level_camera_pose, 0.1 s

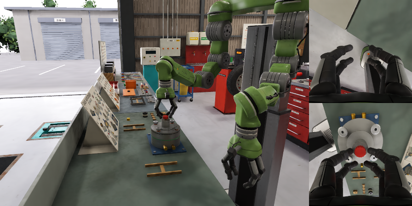R 51 356 1021, 0 100 0, -99 0 -11, 33, tips 18 -25 147, 18 25 147, -18 16 145, -18 -15 145. L 274 419 578, 0 100 1, -65 0 76, 37, tips 19 27 146, 18 -26 147, -18 -26 147, -18 27 146. Base. Camera 519, 0 28 96, 100 1 0
R513589505500600500401500489033t500500500i500500500m500500500r500500500 L568605395500600501435500576037t500500500i500500500m500500500r500500500 B500500500

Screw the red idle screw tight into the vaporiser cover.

R510589505500600500419500442033m500507501r500491501 L568605395500600500435500576038i500499500
